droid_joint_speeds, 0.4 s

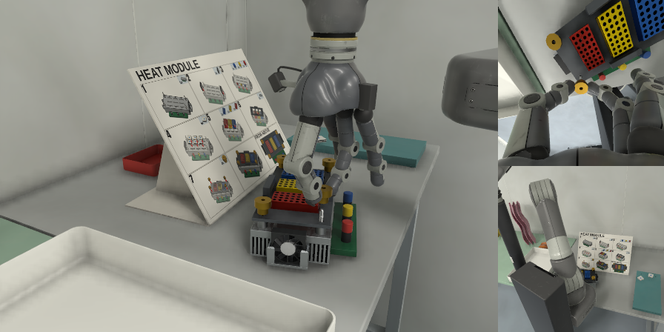R joints -66 20 -17 143 13 21 117, 265 247 123, 0 0 -100, 0 -100 0, 20, tips 0 -22 175, 30 96 176, 0 21 177, -30 96 176. Torso joints 846. Base. Camera -67 699 361, 69 -64 -35, -68 -73 0

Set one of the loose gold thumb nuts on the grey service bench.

[-0.14, -0.02, -0.07, 0.00, 0.01, 0.03, 0.18, 0.97, 0.000, 0.000, 0.000, 0.000, 0.000, 0.000, 0.000, 0.000, 0.000, 0.000, 0.000, 0.000, 0.000, 0.000, 0.000, 0.000]
